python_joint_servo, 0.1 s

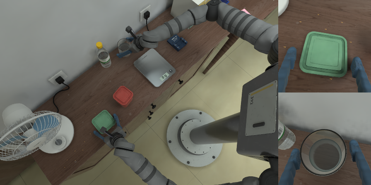R joints 66 43 -81 85 -163 69 47, 729 -305 55, 64 -12 -76, -18 -98 0, 110. L joints 34 28 -34 85 -153 65 -24, 699 166 17, 60 -39 -70, -54 -84 0, 124. Camera 491 239 1007, 8 -29 -95, -97 -26 0
right.servo_j([1.157, 0.756, -1.418, 1.485, -2.841, 1.211, 0.815])
right.gripper.move(0.110)
left.servo_j([0.596, 0.489, -0.598, 1.486, -2.665, 1.136, -0.420])
left.gripper.move(0.124)

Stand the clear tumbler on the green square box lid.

right.gripper.move(0.070)
left.servo_j([0.595, 0.488, -0.598, 1.484, -2.665, 1.134, -0.420])
left.gripper.move(0.098)
